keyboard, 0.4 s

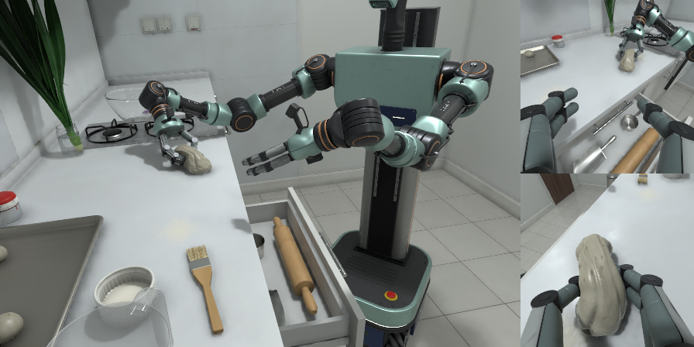R -241 403 956, 43 64 -63, -82 0 -57, 19, tips 0 -28 145, 12 7 146, -12 10 146. L -10 316 727, -79 44 43, 50 5 86, 84, tips 0 51 145, 12 -50 147, -12 -49 147. Camera 707, -2 44 90, 100 5 0

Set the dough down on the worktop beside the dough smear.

R> a1 r2 s1 x16 index 0 -1 0
